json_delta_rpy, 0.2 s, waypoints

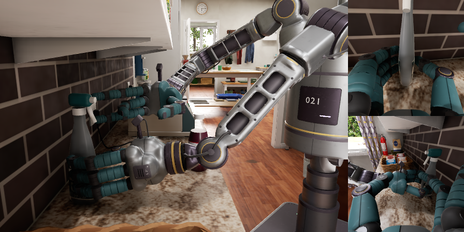R 815 -272 233, 85 52 -7, 52 -85 -1, 85, tips 0 -58 231, 37 164 207, 0 55 234, -37 164 207. L 989 -318 98, 59 -79 -17, -80 -60 1, 45, tips 0 40 232, 37 -29 234, 0 -33 234, -37 -34 234. Camera 1314 349 398, -69 -69 -22, -71 71 0

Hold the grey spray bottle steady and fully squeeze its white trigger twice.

{"right": {"position": {"x": -0.3, "y": 0.2, "z": 0.3}, "thumb": {"thumb_x": 0.0, "thumb_y": -0.4, "thumb_z": 0.0}, "index": {"index_x": 0.0, "index_y": -0.6, "index_z": 0.0}, "middle": {"middle_x": 0.0, "middle_y": 0.2, "middle_z": 0.1}, "ring": {"ring_x": 0.0, "ring_y": 0.3, "ring_z": -0.2}}, "left": {"position": {"x": -8.8, "y": 9.6, "z": 9.3}, "rotation": {"roll": -0.1, "pitch": -0.1, "yaw": -0.1}, "grip": 0.15, "thumb": {"thumb_x": 0.0, "thumb_y": -13.0, "thumb_z": -3.6}, "index": {"index_x": 0.0, "index_y": 6.1, "index_z": -1.5}, "middle": {"middle_x": 0.0, "middle_y": 7.6, "middle_z": -2.0}, "ring": {"ring_x": 0.0, "ring_y": 6.8, "ring_z": -1.6}}}
